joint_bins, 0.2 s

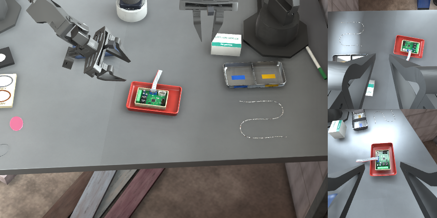R joints 50 25 85 -137 -40 -63, 365 27 130, 3 71 -71, 100 -5 -1, 66. L joints 57 -15 113 157 -71 66, 295 244 206, 42 3 -91, 6 -100 -1, 25. Camera 1310 207 1232, -60 -4 -80, -9 100 1

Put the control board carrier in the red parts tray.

127 125 129 126 125 130 255 128 128 128 128 128 128 99
